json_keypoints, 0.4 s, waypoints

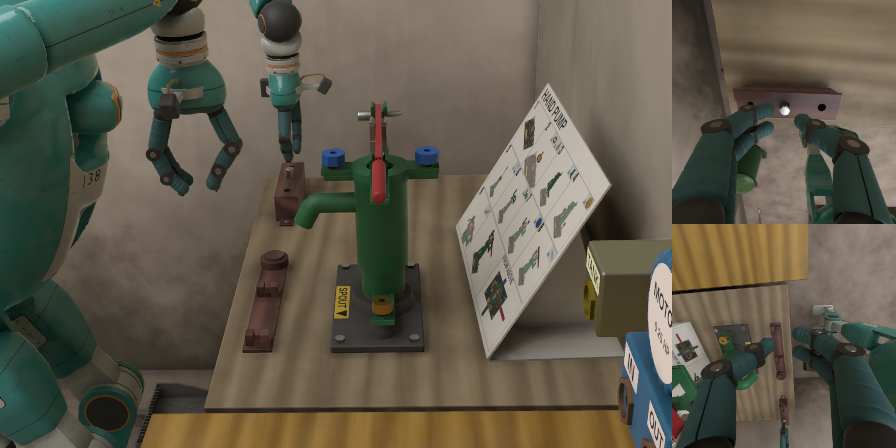R 368 -302 295, 1 0 -100, -100 2 -1, 18, tips 0 -18 146, 12 17 147, -12 17 146. L 411 272 104, 1 1 -100, 0 -100 -1, 22, tips 0 20 145, 12 -19 147, -12 -19 147. Base. Camera 614 -1381 757, -7 90 -44, 100 6 -4
{"right": {"points": [366.9, -301.7, 415.3, 387.2, -302.1, 295.5, 349.0, -301.4, 295.1], "thumb": [0.0, -18.4, 145.5], "index": [11.5, 17.2, 146.7], "middle": [-11.5, 16.7, 146.2]}, "left": {"points": [409.8, 271.4, 224.0, 410.5, 251.2, 103.9, 410.6, 293.1, 104.1], "thumb": [0.0, 20.2, 145.3], "index": [11.5, -18.7, 147.0], "middle": [-11.5, -18.8, 146.6]}, "base": [0.0, 0.0, 0.000]}

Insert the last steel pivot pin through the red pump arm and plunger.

{"right": {"points": [367.1, -301.5, 415.3, 387.3, -301.9, 295.5, 349.2, -301.2, 295.1], "thumb": [0.0, -19.1, 145.0], "index": [11.5, 17.1, 146.8], "middle": [-11.5, 16.6, 145.6]}, "left": {"points": [408.2, 268.2, 187.1, 408.9, 248.2, 67.0, 409.0, 289.5, 67.2], "thumb": [0.0, 19.6, 145.2], "index": [11.5, -18.0, 146.9], "middle": [-11.5, -19.0, 146.6]}, "base": [0.1, -0.1, 0.000]}
